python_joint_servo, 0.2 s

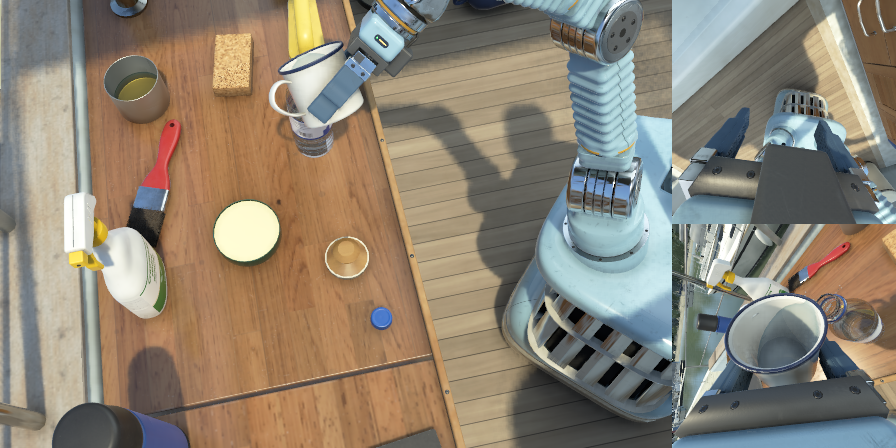R joints -12 -12 -29 56 -18 72 -141, 375 -575 221, 75 -31 -59, -66 -39 -64, 83. L joints -30 11 -7 64 -18 112 17, 425 202 87, 0 0 -100, 0 -100 0, 94. Torso joints 177. Camera 734 -276 919, -29 -25 -92, -56 83 -5
right.servo_j([-0.205, -0.212, -0.505, 0.973, -0.320, 1.255, -2.455])
right.gripper.move(0.083)
left.servo_j([-0.521, 0.193, -0.129, 1.121, -0.321, 1.949, 0.291])
left.gripper.move(0.094)
torso.move(0.177)

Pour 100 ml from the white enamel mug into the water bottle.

right.servo_j([-0.214, -0.208, -0.527, 0.960, -0.278, 1.259, -2.441])
right.gripper.move(0.073)
